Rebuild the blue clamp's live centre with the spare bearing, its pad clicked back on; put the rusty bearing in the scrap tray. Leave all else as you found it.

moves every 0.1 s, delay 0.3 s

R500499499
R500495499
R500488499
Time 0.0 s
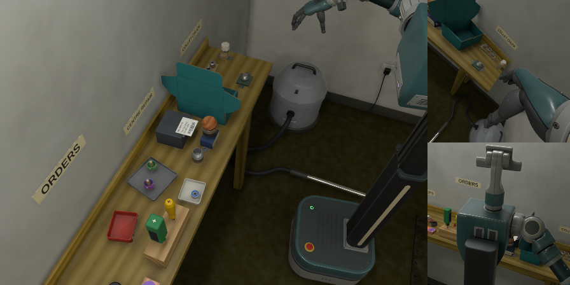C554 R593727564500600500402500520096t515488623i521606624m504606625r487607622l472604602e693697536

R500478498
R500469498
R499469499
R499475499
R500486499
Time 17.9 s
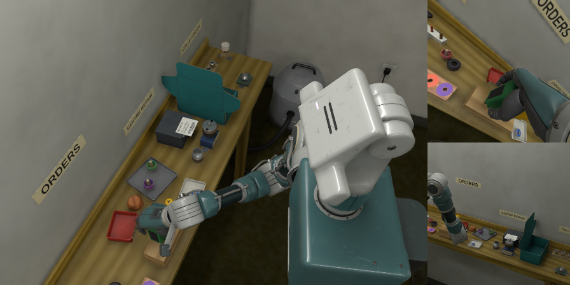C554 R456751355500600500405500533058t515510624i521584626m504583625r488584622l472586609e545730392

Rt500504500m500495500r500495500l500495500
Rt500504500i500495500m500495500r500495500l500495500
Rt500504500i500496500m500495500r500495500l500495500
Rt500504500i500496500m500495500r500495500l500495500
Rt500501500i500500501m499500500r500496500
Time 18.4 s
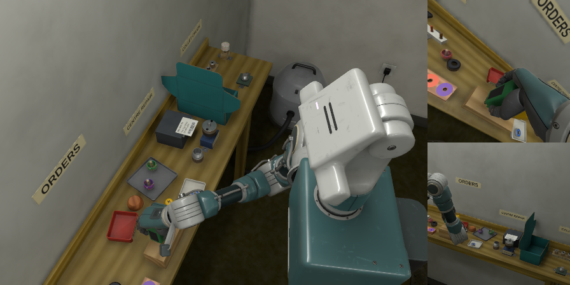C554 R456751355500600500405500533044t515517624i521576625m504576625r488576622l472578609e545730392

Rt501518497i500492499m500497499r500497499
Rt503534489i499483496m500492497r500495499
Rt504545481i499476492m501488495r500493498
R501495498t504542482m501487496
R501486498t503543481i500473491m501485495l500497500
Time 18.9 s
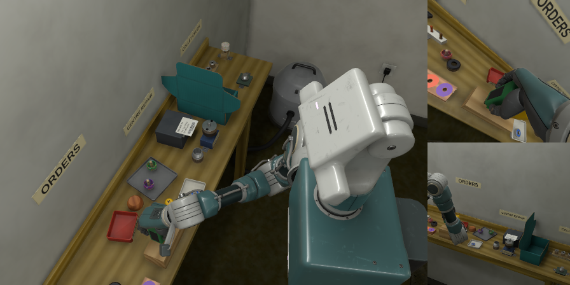C554 R456751356499600500405500533038t515520625i521574626m504573625r488571622l472572609e545730392

R500474498r501493498
R500465499
R500458499e476496499
R500454500500501499500e471494499
R497456510e471492502
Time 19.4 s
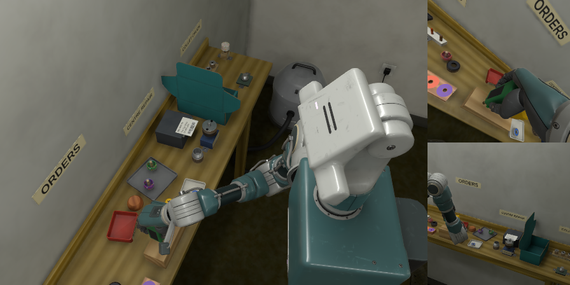C554 R456746355500600500405500533035t517523624i521573625m504572625r487571622l472569609e543730392

R492463524500500498500e475490510
R488474539499500497500
R485485549499501496500
R484494554499501496500
R483500555499501497500
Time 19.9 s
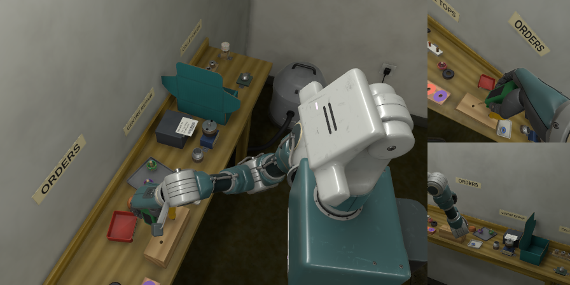C554 R455727358501600499406501533035t517522624i521573625m504572625r488571622l472569609e530727393

R483503554499501496500
R484505553499500496500t501543481m500485496
R484505554499500496500
R486506555498501496500
R491506556498501496500
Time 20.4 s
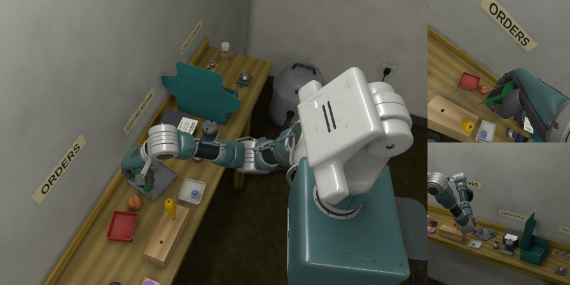C554 R445723388509600497406509534035t517522624i521573625m504572625r488571622l472569609e527721404

R499507556499501495500
R509507554499501495500
R520507550499501495500
R531508545499501495500
R539508539498501495500
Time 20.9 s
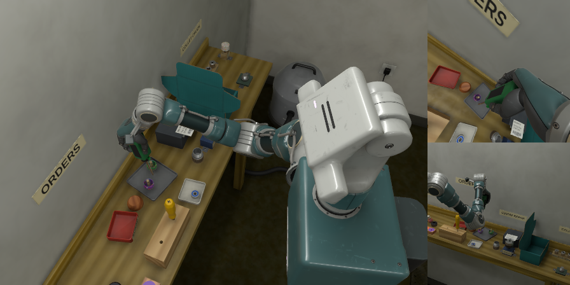C554 R439728417517598493408519534035t516522624i521573625m504572625r487571622l472569609e527713414

R545507532498501495500
R549506525499500495500
R552506521499500495500
R553506520499500495500
R553506520498501495500
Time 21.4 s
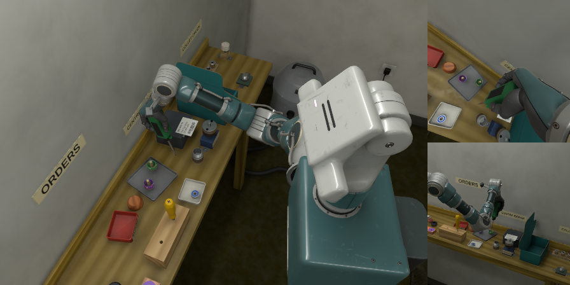C554 R453732439525596489410527534035t516522624i521573625m504572625r487571622l472569609e539710423

R553506520498501495500t500543481m501485495
R553508519498500495500
R552509519499500495500
R548511518499500496500
R542513516499500497500
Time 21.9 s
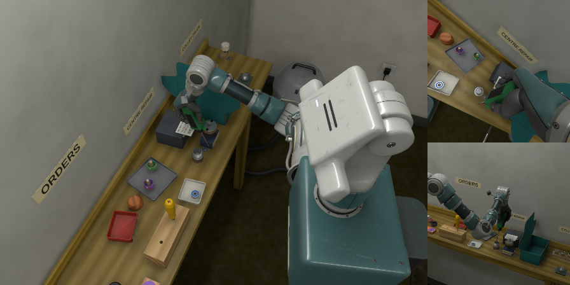C554 R480736451533593486413536534035t516522624i521573625m504572625r487571622l472569609e560709425

R528517511
R510523507500500498500
R496522504500500498500
R489515504
R490506503501500499500
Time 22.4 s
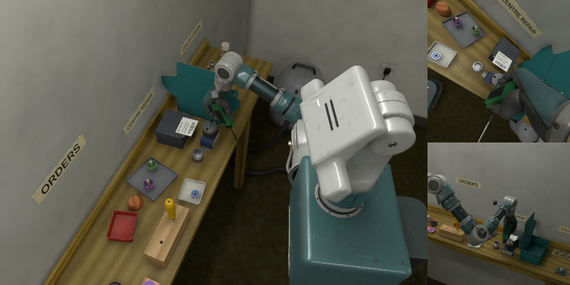C554 R506744462539591484416542533035t515522624i521573625m504572625r487572622l472569609e575708422

R495501501
hold
hold
hold
hold
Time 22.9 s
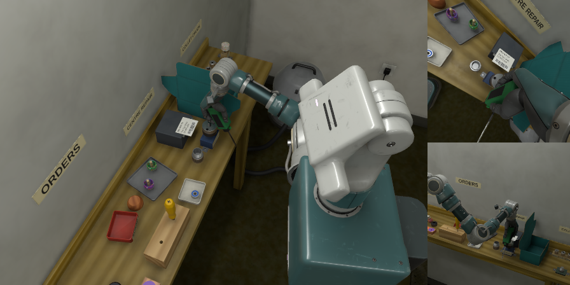C554 R502751464541590484417544533035t515522624i521573625m504573625r487572622l472569609e572709423

R496500500499499500500
R492502502498499501500
R490503503499499501500
R492503502499499501500
R495501501
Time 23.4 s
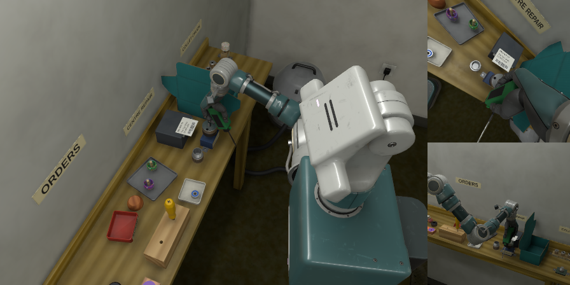C554 R502751464541590484417544533035t515522624i521573625m504572625r487572622l472569609e571709423

hold
hold
hold
Rt503543481r501493498
hold
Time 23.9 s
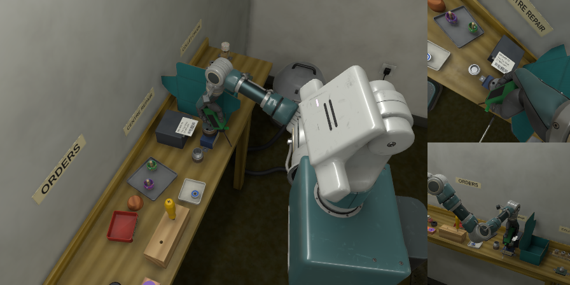C554 R498754465540590482415544531035t514522624i521573625m504572625r487572622l472569609e567709424

R504496497500499500500
R511492494
R516484491501497502500
R516474490501493506500
R513466492502489509500
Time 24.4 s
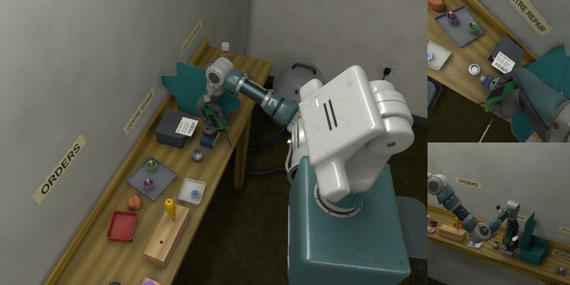C554 R499753465540590482415544530035t514522624i521573625m505573626r488572622l472569609e568709424

R508463495502487511500
R504464497503486512500
R501466498503486512500
R499467500502486512500
R496467503502486512500
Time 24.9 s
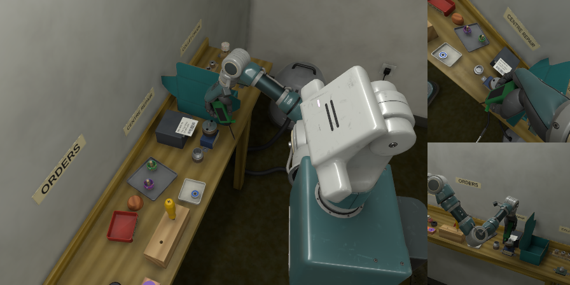C554 R505738462529595491406530517035t514522624i521573625m505572625r488572622l472569609e577708421

R491470507502487512500
R485477512502488510500t504543481m500484494
R484487513502491508500
R488497509501494505500
R494502504
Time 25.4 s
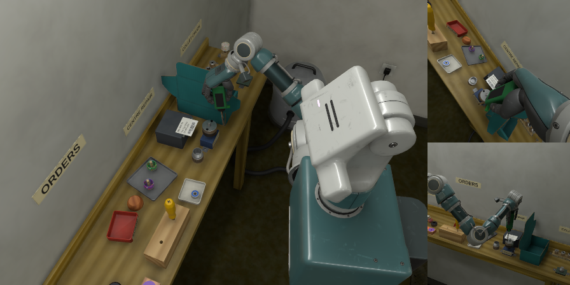C554 R502723465508600500401508493035t515522624i521573625m505572625r488572622l472569609e578707422

hold
hold
R501498498
hold
R499500500
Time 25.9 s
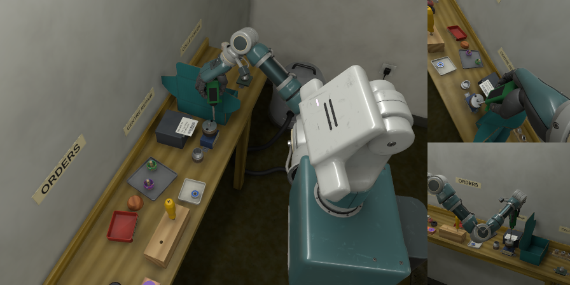C554 R497722469502600501401502486035t515522624i521573625m504572625r488572622l472569609e574705425

R497503502
R495504504
R495505504
R497504502
R499502499501500500500
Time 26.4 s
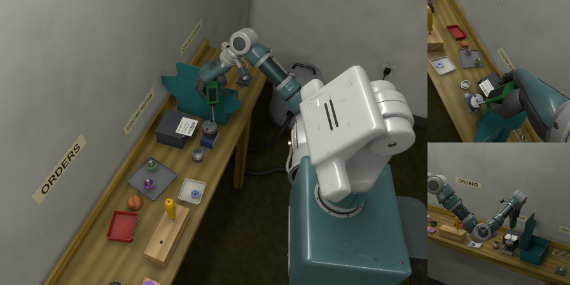C554 R496723470502600501401503486035t515522624i521573625m504572625r488572622l472569609e574705426

R501502498
R501505498
R501508499
R501508499
R501506499
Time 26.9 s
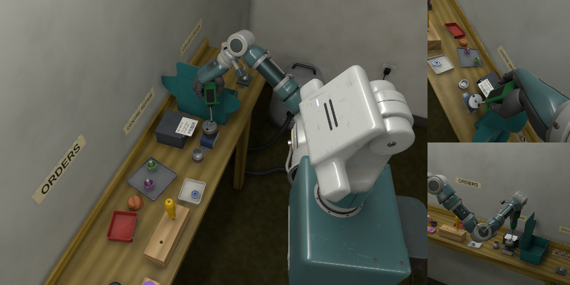C554 R494726471502600502401503486035t515522624i521573625m504572625r488572622l472569609e573705426

hold
hold
R501503499r500495499
hold
hold
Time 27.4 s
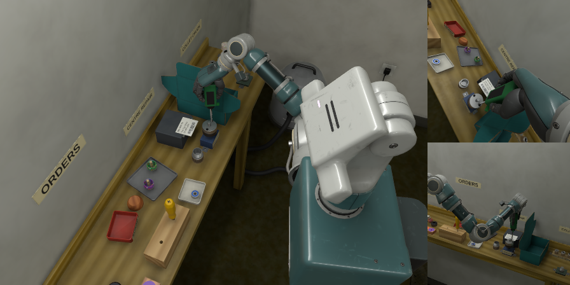C554 R494729471502600502401502486035t515522624i521573625m504572625r488571621l472569609e573706425

hold
hold
hold
hold
hold
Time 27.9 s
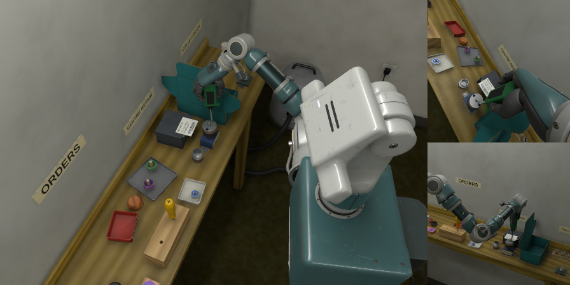C554 R494729471502600502401502486035t515522624i521573625m504572625r488572621l472569609e573706425

hold
hold
hold
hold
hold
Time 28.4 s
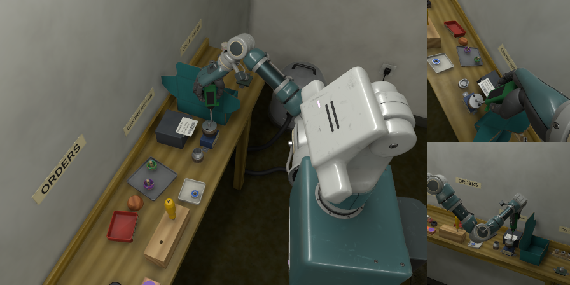C554 R494729471502600502401502486035t515522624i521573625m504572625r488572621l472569609e573706425

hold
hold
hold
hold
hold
